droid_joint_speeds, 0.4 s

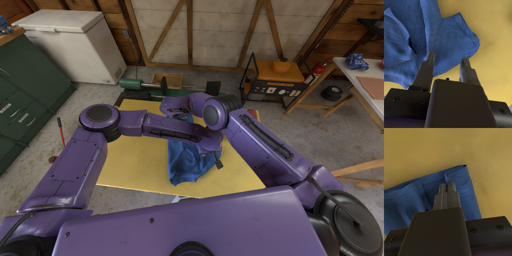R joints 97 -23 21 49 -41 -65 83, 618 -29 27, 31 -35 -88, -12 -94 33, 2. L joints 88 -1 73 100 -79 -83 129, 342 -127 79, 11 -10 -99, -1 -100 10, 44. Torso joints 784. Base. Head -8 58. Camera 119 -10 685, 53 -7 -85, -14 -99 0

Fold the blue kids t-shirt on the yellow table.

[0.04, 0.01, 0.01, 0.03, 0.01, -0.01, 0.00, 0.95, -0.16, -0.65, -0.09, -0.87, 0.15, -0.12, -0.15, 0.53, -0.011, 0.000, 0.000, 0.000, 0.00, 0.00]
